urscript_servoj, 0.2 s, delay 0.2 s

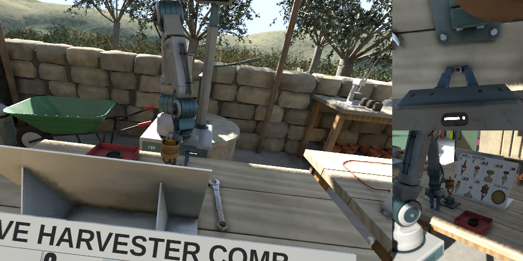R joints 12 15 34 139 -17 29 33, 361 102 14, 0 0 -100, 4 -100 0, 32. Torso joints 455. Base. Camera 1022 183 442, -92 -5 -39, -10 99 10
servoj([0.2141, 0.2569, 0.5890, 2.4338, -0.2958, 0.5105, 0.5764])
rq_move(180)
set_torso([0.455])
set_base([0.000, 0.000, 0.0000])

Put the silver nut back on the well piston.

servoj([0.2083, 0.2630, 0.5830, 2.4354, -0.3050, 0.5024, 0.5841])
rq_move(254)
set_base([0.000, 0.000, 0.0003])
